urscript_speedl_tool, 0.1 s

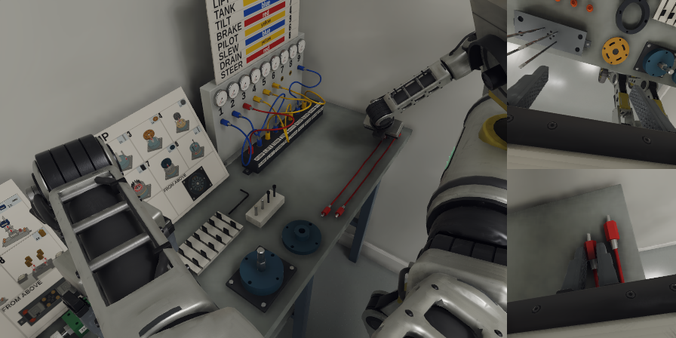R 424 719 960, 39 76 51, 79 0 -61, 15. L -167 418 233, 0 100 0, 57 0 82, 110. Base. Camera 735, -3 67 74, 100 4 0

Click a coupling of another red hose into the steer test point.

speedl(in_tool([0.101, -0.019, -0.113, 0.10, -0.14, 0.32]), a=5) # right
rq_move(255) # right
speedl(in_tool([0.000, 0.000, 0.000, 0.00, 0.00, 0.00]), a=5) # left
rq_move(0) # left
set_base([0.000, 0.000, 0.00])
